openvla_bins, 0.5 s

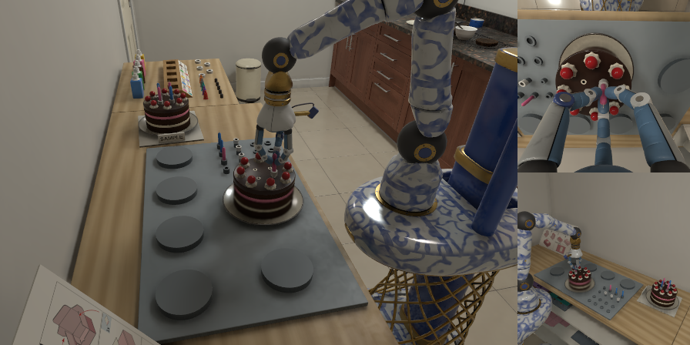R 39 -35 937, -2 84 54, -29 51 -81, 6, tips 0 -11 146, 10 5 146, -9 5 146. Base. Camera 645, 2 -84 -55

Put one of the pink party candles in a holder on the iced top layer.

128 132 131 128 128 128 0 128 128 128 128 128 128 128 128 128 128 128 128
